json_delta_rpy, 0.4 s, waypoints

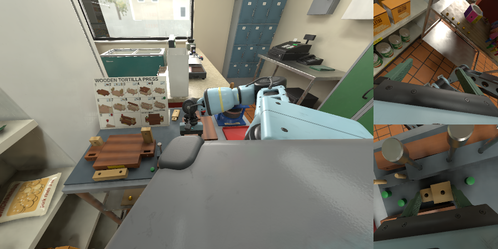R 286 -477 847, -16 31 -94, 90 45 -1, 70. L 188 209 716, 47 -57 -67, -63 -75 20, 110. Base. Head -66 40. Camera 137 -78 1347, 31 -70 -64, -92 -40 0

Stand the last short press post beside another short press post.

{"right": {"position": {"x": 87.9, "y": 46.5, "z": 110.2}, "rotation": {"roll": 0.3, "pitch": 1.4, "yaw": -13.6}, "grip": 0.55}, "left": {"position": {"x": -0.1, "y": 0.0, "z": 0.3}}, "base": {"forward": 0.0, "left": -0.1, "turn_left": 0.0}}
